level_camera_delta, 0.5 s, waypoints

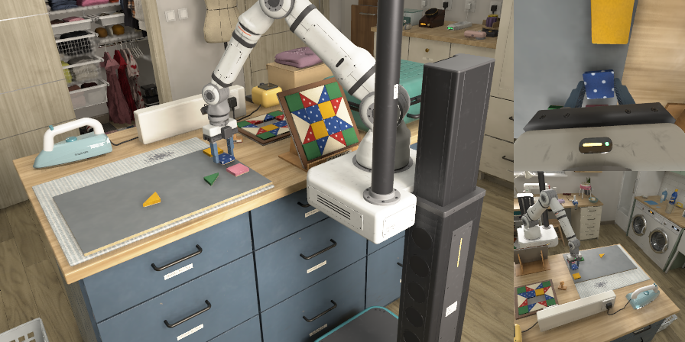R -164 649 1431, 0 100 0, 75 0 67, 53. Base. Camera 683, -3 45 89, 100 8 0

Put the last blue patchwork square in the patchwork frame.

R536432588500500500496 B500500500
